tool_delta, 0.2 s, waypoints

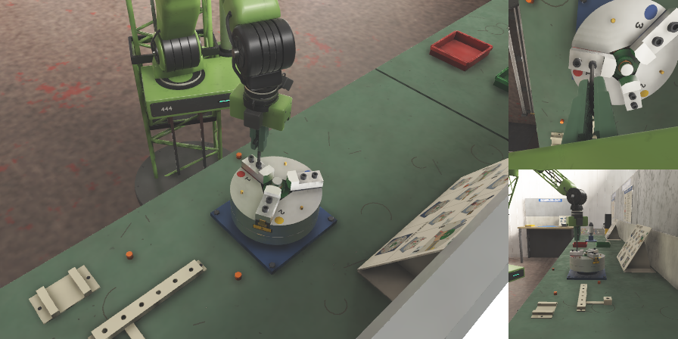R 25 649 688, 0 100 0, 92 0 -40, 5. Base. Camera 838, 2 72 70, 100 -2 0

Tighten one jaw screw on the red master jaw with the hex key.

R500500500500500510495 B500500500
